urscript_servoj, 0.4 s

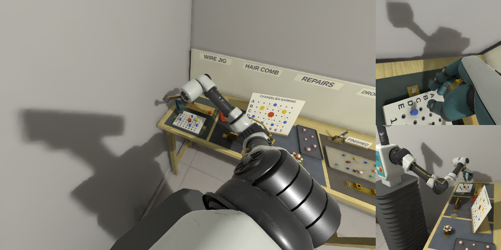R joints 19 48 98 -145 79 -156, 503 -382 906, -2 0 -100, 94 -33 -2, 13, tips 15 32 125, 23 61 126, 7 61 125, -10 40 66, -21 39 59. Torso joints 340. Base. Head -40 49. Camera 70 -55 1436, 47 -42 -77, -64 -76 2
servoj([0.3314, 0.8352, 1.7043, -2.5379, 1.3758, -2.7231])
rq_move(219)
set_thumb([0.015, 0.032, 0.125])
set_index([0.023, 0.061, 0.126])
set_middle([0.007, 0.061, 0.125])
set_ring([-0.010, 0.040, 0.066])
set_little([-0.021, 0.039, 0.059])
set_torso([0.340])
set_base([0.000, 0.000, 0.0000])
set_head([-0.7008, 0.8490])

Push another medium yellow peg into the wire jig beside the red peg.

servoj([0.3955, 0.8393, 1.4916, -2.5933, 1.1483, -2.7742])
rq_move(202)
set_thumb([0.015, 0.029, 0.125])
set_index([0.023, 0.064, 0.126])
set_middle([0.007, 0.065, 0.126])
set_base([0.000, 0.000, 0.0001])
